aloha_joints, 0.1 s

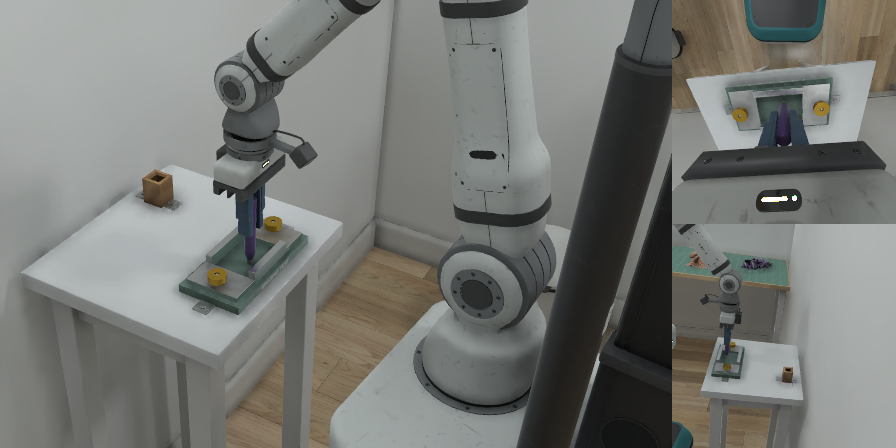R joints -2 8 131 -1 41 -3, 423 9 89, 1 -1 -100, -10 99 -1, 15. Torso joints 404. Base. Camera -211 815 803, 43 -70 -57, -83 -55 5
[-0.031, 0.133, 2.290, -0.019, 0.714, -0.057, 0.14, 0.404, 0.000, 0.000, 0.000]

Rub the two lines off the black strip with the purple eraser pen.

[-0.085, 0.137, 2.292, 0.002, 0.711, -0.019, 0.00, 0.404, 0.000, 0.000, 0.000]
